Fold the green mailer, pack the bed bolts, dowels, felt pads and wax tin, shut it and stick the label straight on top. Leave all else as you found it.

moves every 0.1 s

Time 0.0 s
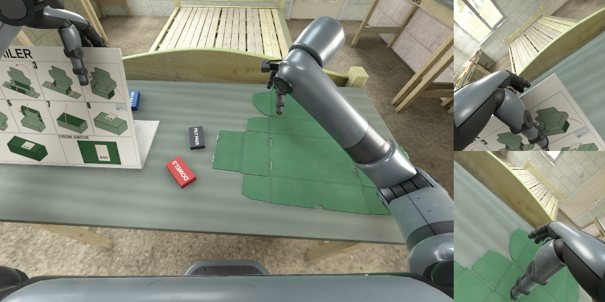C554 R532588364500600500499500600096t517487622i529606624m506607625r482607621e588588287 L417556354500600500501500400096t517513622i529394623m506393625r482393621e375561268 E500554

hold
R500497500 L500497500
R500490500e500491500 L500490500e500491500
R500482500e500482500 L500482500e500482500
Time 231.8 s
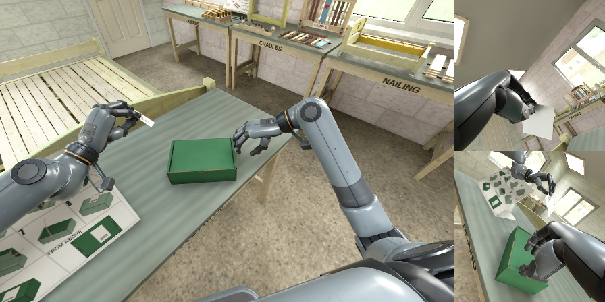C548 R511610348469595503405469508030t517524624i526570625m506570624r485571621e581610275 L435578350535541584484591462000t516457622i524449625m506447624r488455619e371575220 E485548

L544530506500503500500
L543530506500503500500
L543530506500504500500e521535519
R498500503500500499500 L543530506500504500500e525536517
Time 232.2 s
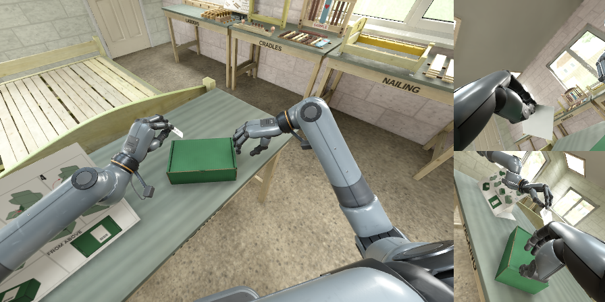C548 R511610348469595503405469508030t517524624i526570625m506570624r485571621e581610275 L451589352538541583482591463000t516457622i524449625m506447624r488455619e378588230 E485548

R490499518500499496500 L544532506500503500500e527534517
R482499533500497492500 L540531506500503500500
R480499537499497491500 L525534505
R481499534500497492500 L508535502500501499500
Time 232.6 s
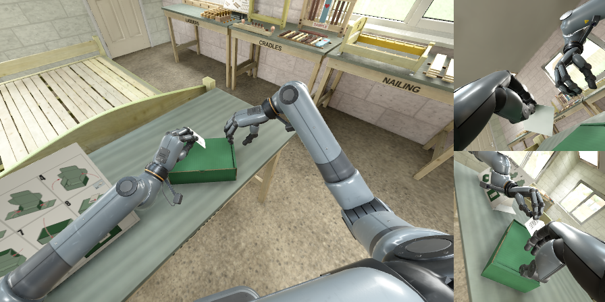C548 R505610359478598501403478505030t517524624i526570625m506570624r485571621e576604289 L467603354542541581481591464000t516457622i524449625m506447624r488455619e390602234 E485548

R481498532500497493500 L500533499e570554463
R480497535500497492500 L498530498500499500500e585549463
R481498535500498492500 L497527499e569530476
R488500522501499495500 L498521500t507480490e541513489
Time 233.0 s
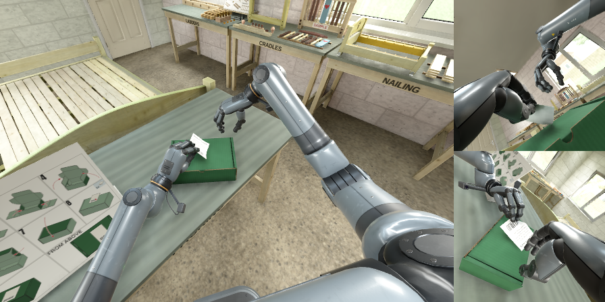C548 R496610376491600499400491501030t517524624i526570625m506570624r485571621e565594305 L467618354542540581481591464000t516457622i524449625m506447624r488455619e420621221 E485548

L499516501e521505496
L500511499e511502499
L502507498
L501503500
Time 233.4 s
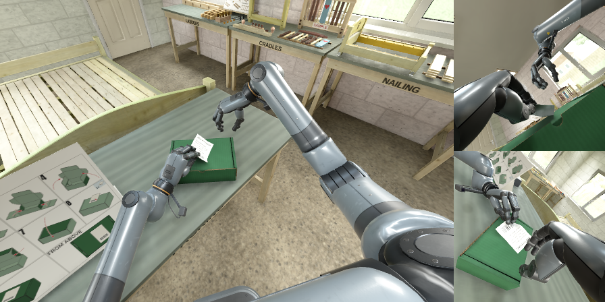C548 R496610376491600500400491501030t517524624i526570625m506570624r485571621e564593307 L468622354542540581482592464000t517457622i524449625m506447624r488455619e427623220 E485548

L500502501
hold
hold
hold
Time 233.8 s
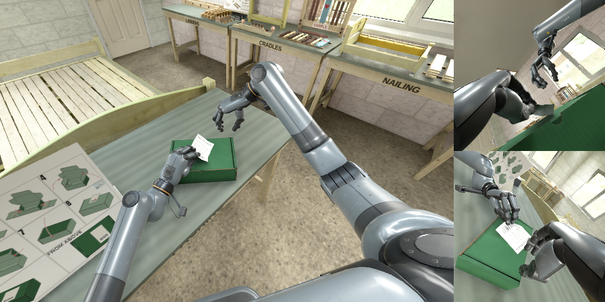C548 R496610376491600500400491501030t517524624i526570625m506570624r485571621e565593306 L468623354542540581482592464000t517457622i524449625m506447624r488455619e428623220 E485548

hold
R500499500
hold
Lt507480491i498519490
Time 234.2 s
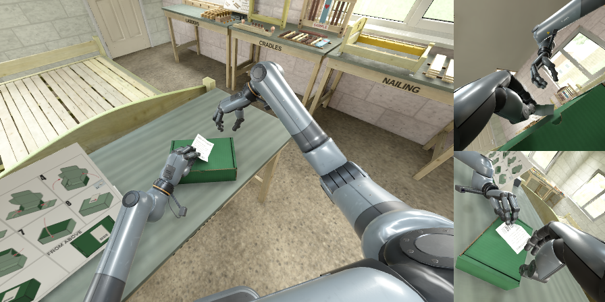C548 R496610376491600500400491501030t517524624i526570625m506570624r485571621e565593306 L468623354542540581482592464000t517457622i524449625m506447624r488455619e427623220 E485548

hold
hold
L501500500498496495500e498500497
L502501499495492490500
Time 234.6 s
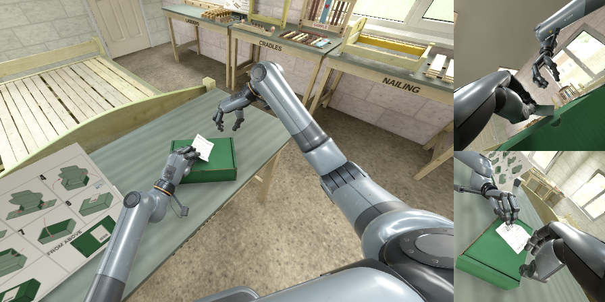C548 R496610376491600500400491501030t517524624i526570625m506570624r485571621e565593306 L468622355542540582485592463000t517457622i524449624m506447624r488455619e427622220 E485548

L503501498495490487500
L503500498496490487500
L503500499495490487500
L503501499495491488500
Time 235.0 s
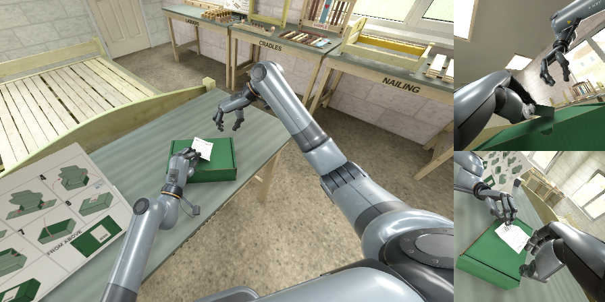C548 R496609376491600500400491501030t517524624i526570625m506570624r485571621e564593306 L469623354537539585511588455000t517457622i524449624m506447624r488455619e434623216 E485548

L502501499496493490500
L501500499498495494500
L501499500
hold
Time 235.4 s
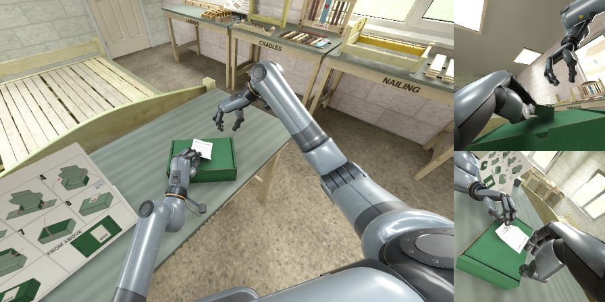C548 R496609376491600500400491501030t517524624i526570625m506570624r485571621e565593306 L469623354534538586521586453000t517457622i524449624m506447624r488455619e440624214 E485548

hold
hold
R484505498500500498500 L502501500499498497500
R468510497500500497500 L504502500498497495500
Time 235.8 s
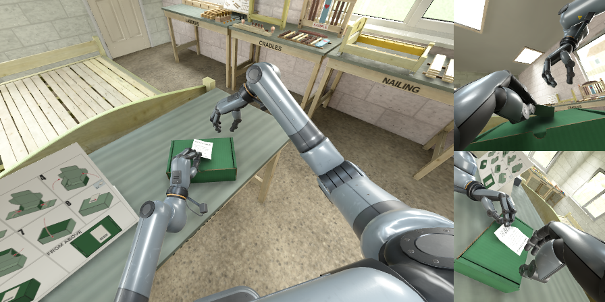C548 R492611376493600500400493501030t517524624i526570625m506570624r485571621e563593307 L470623354534538586524585453000t517457622i524449624m506447624r488455619e441624214 E485548

R460512497500500496500 L504503500498497496500
R461512497500500496500 L503502500499497497500
R463513497500500496500
R467516497500500497500
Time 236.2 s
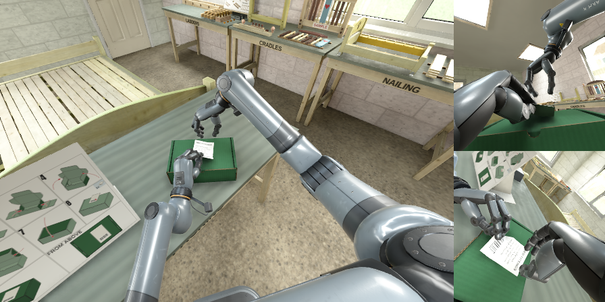C548 R478616375498600499400498501030t517524624i526570625m506570624r485571621e553592309 L471624354533538587529583453000t517457622i524449624m506447624r488455619e448623213 E485548

R477525498
R489532499501500499500
R498528499
R500516500 L501500500
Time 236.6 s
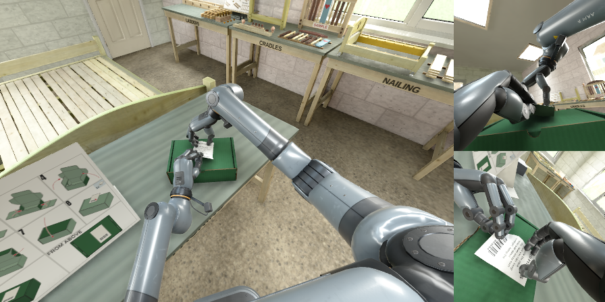C548 R472627374501600500400501501030t517524624i526570625m506570624r485571621e549594308 L471624354533538587529583453000t517457622i524449624m506447624r488455619e448623213 E485548

R500507500
hold
hold
Ri500501500m500501501
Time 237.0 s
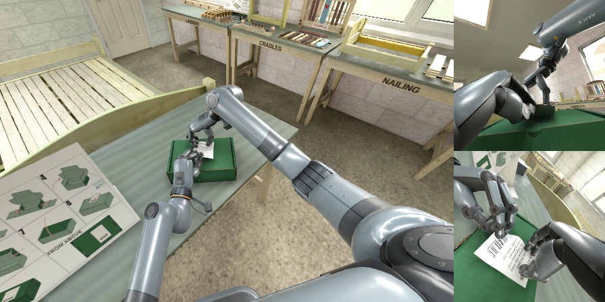C548 R471628374500600501400500501029t517524624i526569625m506569624r485571621e549594308 L471624354533538587529583453000t517457622i524449624m506447624r488455619e449623213 E485548

Lt505485494i499515493m500505497
Rm500502502 Lt502495498i500505498m500502499
R502505500i500502500 Lt500501500i500499500m500499500r500499500
Lt500501500i500499500m500498500r500498500
